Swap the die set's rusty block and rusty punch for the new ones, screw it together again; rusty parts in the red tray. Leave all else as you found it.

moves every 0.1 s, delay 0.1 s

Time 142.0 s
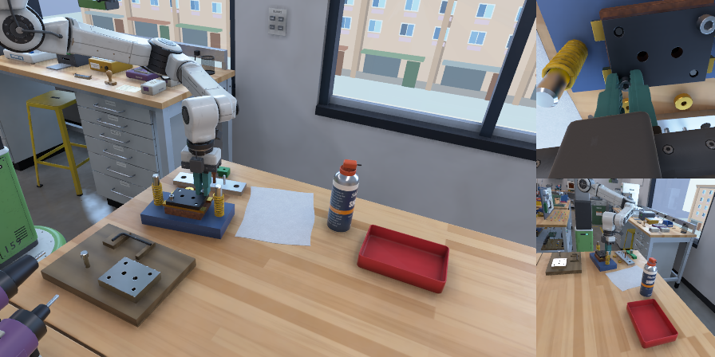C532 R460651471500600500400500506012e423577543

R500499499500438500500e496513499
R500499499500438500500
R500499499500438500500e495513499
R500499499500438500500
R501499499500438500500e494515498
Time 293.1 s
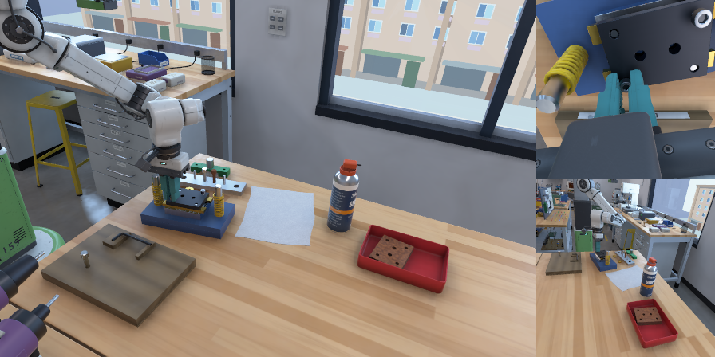C532 R440650463500600500593500463012e406609536

R500500499500562500500
R499500500500562500500e514474508
R499500500500562500500
R499500500500562500500
R499500500500562500500e512476505
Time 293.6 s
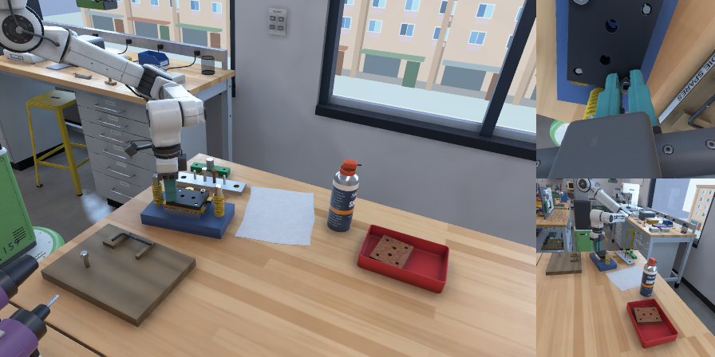C532 R440650463501600500518500402012e414595541

R499500500500562500500
R499500500500562500500
R499500500500561500500e510477501
R499500501500561500500
R500500501500562500500
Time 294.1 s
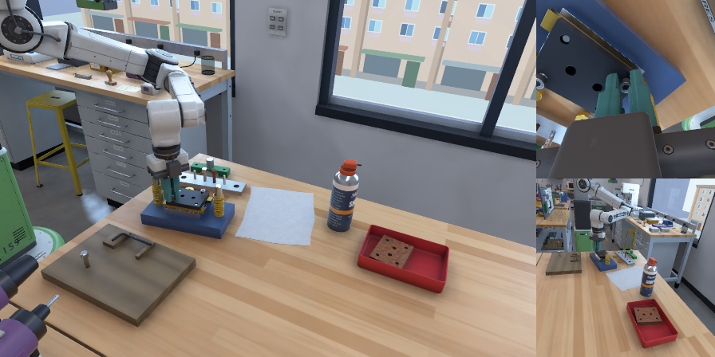C532 R440650462500600500414500449012e420583542

R500500501500562500500e508481499
R500500501500562499500
R500500501500562499500
R500500501500562499500e507481497
R500500501500562499500
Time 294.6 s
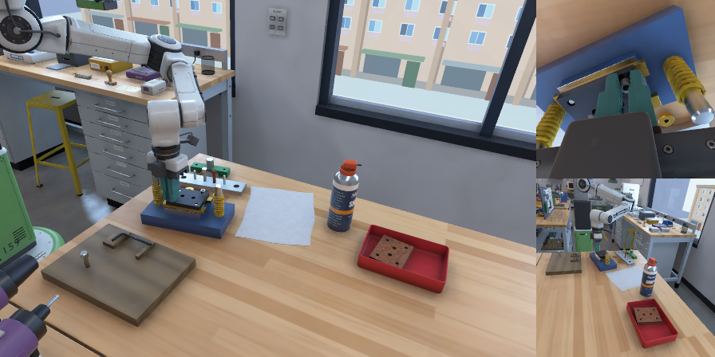C532 R440650462500600499417500555012e424574541

R501500501500561499500
R501500500500561499500
R501500500500562499500e505485497
R501500500500562499500
R501500500500558499510
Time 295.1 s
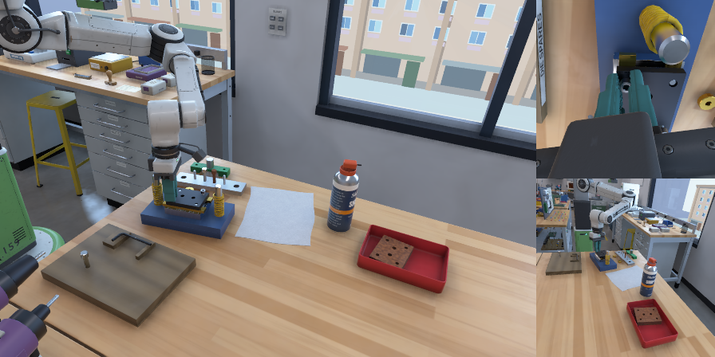C532 R440650463500600500512500599012e427566540

R501500500500537500507
R501500500500515500500
hold
hold
hold
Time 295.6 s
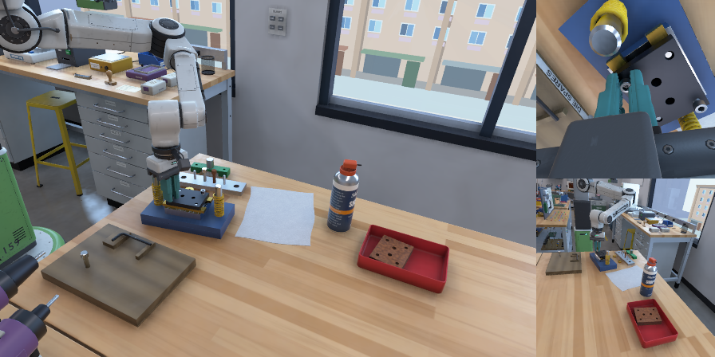C532 R440650463499600500563500577012e428563539

hold
hold
hold
hold
R500499500500496500500
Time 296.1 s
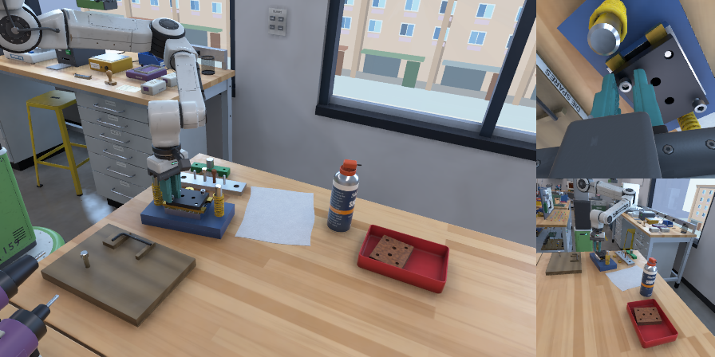C532 R440651463500600500563500578019e428563539

R500499500500476500500e499503501
R500500500500455500500
R499500500500445500500
R499500500500443500500e496511503
R500500500500442500500
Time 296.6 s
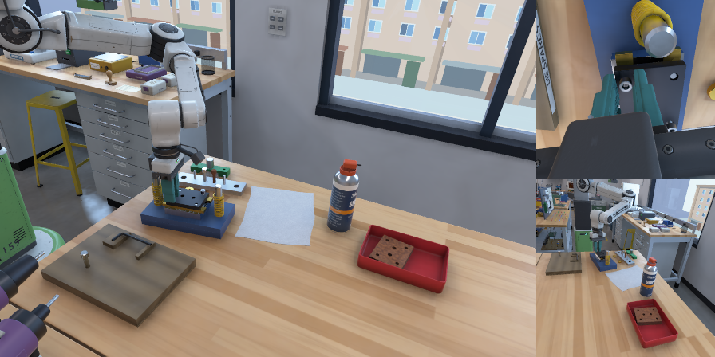C532 R440651463500600500505500600019e427566540

R500499500500442500500
R499500500501442500500e496513502
R500500499501442500500
R500500500500442500500
R500499500500442500500e494514503
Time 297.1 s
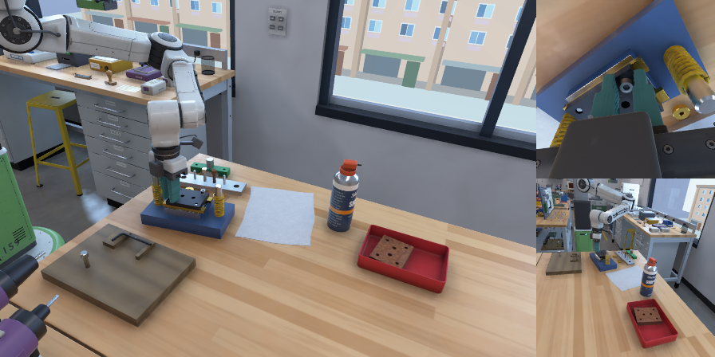C532 R440651462500600500416500554019e424573541

R499499500500442500500
R500500500500442500500
R500500500500442500500
R500500500500442501500e493517499
R500500500500442501500
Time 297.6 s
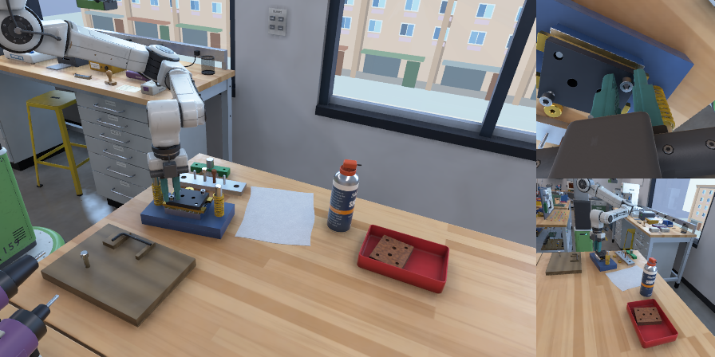C532 R440650462500600499411500455019e420582542

R500500500501442500500
R499500500501442500500
R500500500500442500500e490520497
R500500500500442500500
R500499500500442500500
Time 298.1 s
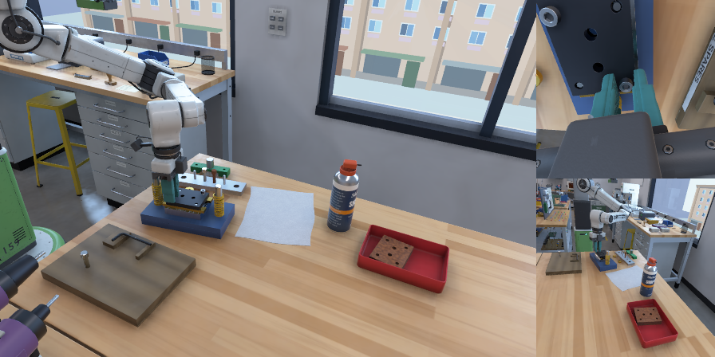C532 R440650463500600500495500400019e415592541

R500500500500442500500e488523494
R500500500500442500500
R500500500500442500500e488522492
R499499500500442500488
R499499500500443500500
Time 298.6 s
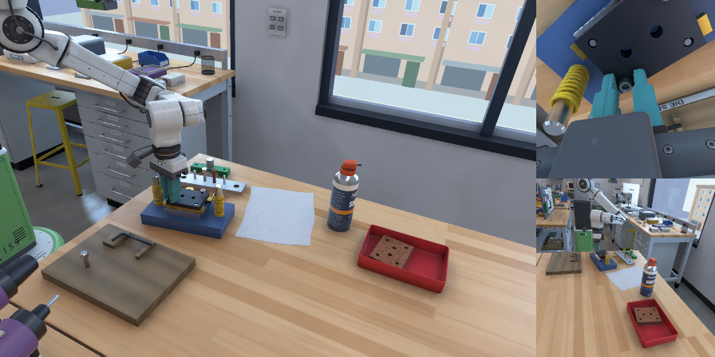C532 R440651463500600500584500446019e409604538

R499500500500446500500e487521488
R500500500501465500500
hold
R500500500500498500500
hold
